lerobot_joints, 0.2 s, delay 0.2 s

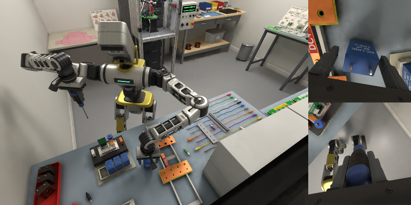R joints 132 51 -92 119 -51 103 -109, 299 -180 298, 0 0 -100, 3 -100 0, 29. L joints 95 45 -104 100 -88 79 68, 456 203 47, 0 0 -100, 24 -97 0, 75. Torso joints 391. Base. Camera 795 281 807, -72 -10 -69, -15 99 0
{"right_j1.pos": 131.8, "right_j2.pos": 50.9, "right_j3.pos": -91.7, "right_j4.pos": 119.5, "right_j5.pos": -51.3, "right_j6.pos": 103.0, "right_j7.pos": -109.3, "right_grip.pos": 26, "left_j1.pos": 94.6, "left_j2.pos": 45.3, "left_j3.pos": -103.6, "left_j4.pos": 99.5, "left_j5.pos": -88.3, "left_j6.pos": 79.2, "left_j7.pos": 67.7, "left_grip.pos": 68, "t1.pos": 391.1, "forward.pos": 0.0, "left.pos": 0.0, "turn_left.pos": 0.0}

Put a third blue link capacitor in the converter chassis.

{"right_j1.pos": 131.8, "right_j2.pos": 50.9, "right_j3.pos": -91.7, "right_j4.pos": 119.5, "right_j5.pos": -51.3, "right_j6.pos": 103.0, "right_j7.pos": -109.3, "right_grip.pos": 0, "left_j1.pos": 93.6, "left_j2.pos": 45.2, "left_j3.pos": -103.9, "left_j4.pos": 99.4, "left_j5.pos": -89.3, "left_j6.pos": 78.1, "left_j7.pos": 67.8, "left_grip.pos": 68, "t1.pos": 391.2, "forward.pos": 0.0, "left.pos": 0.0, "turn_left.pos": 0.0}
